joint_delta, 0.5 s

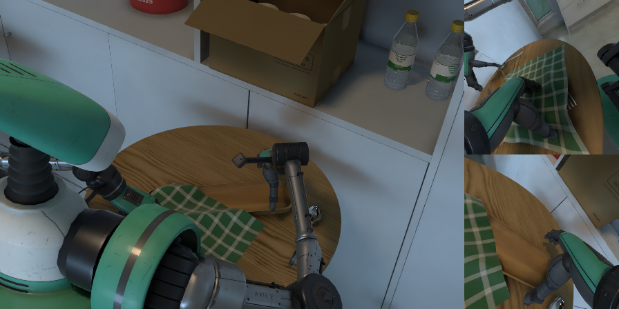R joints 49 43 -37 97 57 -67 -1, 586 -188 831, 1 1 -100, 84 54 1, 96, tips 15 -24 116, 21 118 117, 4 118 118, -13 119 115, -28 115 94. L joints 50 48 -66 130 58 -60 -5, 337 6 794, 0 -1 -100, -22 97 -1, 96, tips 15 12 123, 21 -106 124, 4 -106 125, -13 -107 122, -28 -104 102. Torso joints 205. Base. Camera -417 -536 1862, 69 30 -66, 43 -90 3

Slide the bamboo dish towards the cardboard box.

R475493491482483539488500t500514508i500482509m500485507r500484507l500486510 L499499499498499501499500t500500500m500500500
